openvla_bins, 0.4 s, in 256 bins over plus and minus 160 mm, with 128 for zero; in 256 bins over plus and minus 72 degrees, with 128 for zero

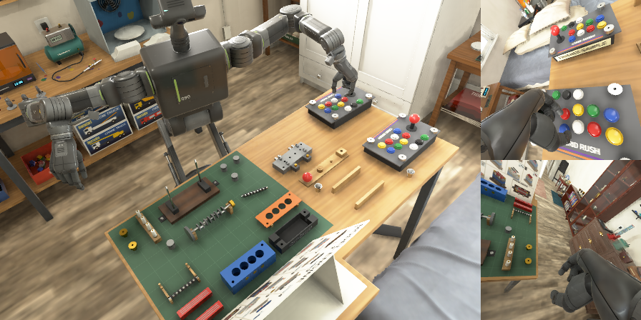R -477 63 1060, 10 71 70, 13 69 -71, 19, tips 14 23 124, 15 71 126, 6 43 74, -10 41 66, -22 39 60. L 409 -277 1430, -12 64 76, -93 -34 14, 20, tips 15 -23 125, 15 -72 126, 6 -44 74, -10 -40 66, -21 -40 59. Base. Camera 1735, -10 -70 -70

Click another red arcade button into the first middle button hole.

128 128 128 128 128 128 50 128 128 128 128 128 128 128 128 128 128 128 128 128 128 128 128 135 136 128 128 128 53 128 128 128 128 128 128 128 128 128 128 128 128 127 129 128 128 128 128
